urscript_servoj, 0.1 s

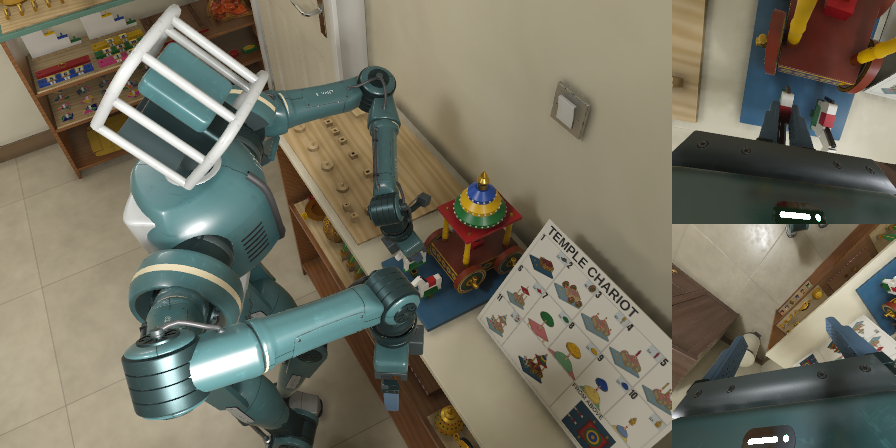R joints -22 135 28 113 -52 74 -143, 392 -277 345, 0 0 -100, 0 100 0, 110. L joints 83 35 -107 117 57 -84 -59, 415 143 98, 28 19 -94, 54 -84 0, 14. Torso joints 445. Base. Camera 432 -731 1238, -14 64 -76, 99 11 -9
servoj([-0.3822, 2.3564, 0.4924, 1.9711, -0.9004, 1.2944, -2.4903]) # right
rq_move(0) # right
servoj([1.4419, 0.6040, -1.8625, 2.0394, 1.0009, -1.4742, -1.0222]) # left
rq_move(222) # left
set_torso([0.445])
set_base([0.000, 0.000, 0.0000])

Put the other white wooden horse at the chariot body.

servoj([1.4309, 0.5962, -1.8723, 2.0333, 0.9794, -1.4727, -1.0114]) # left
rq_move(238) # left
set_base([0.000, 0.000, -0.0001])
